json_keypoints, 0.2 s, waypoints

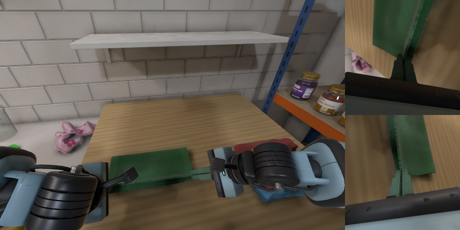R 478 -122 865, 45 59 -67, 81 5 58, 2. L 479 128 864, 58 2 -81, -81 -3 -58, 3. Base. Head -9 34. Camera 223 -13 1259, 82 -12 -57, -15 -99 0
{"right": {"points": [423.8, -192.3, 945.9, 468.5, -122.2, 858.6, 486.7, -121.2, 871.7]}, "left": {"points": [409.4, 126.3, 961.3, 470.0, 128.0, 857.1, 488.8, 128.6, 870.6]}, "base": [0.0, 0.0, 0.000], "head": [-0.151, 0.601]}

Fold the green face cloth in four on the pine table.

{"right": {"points": [429.3, -192.4, 950.3, 466.1, -122.8, 857.2, 500.5, -120.9, 882.0]}, "left": {"points": [416.1, 125.8, 965.2, 467.6, 128.2, 854.8, 502.2, 129.2, 879.0]}, "base": [-0.3, 0.3, 0.000], "head": [-0.153, 0.601]}
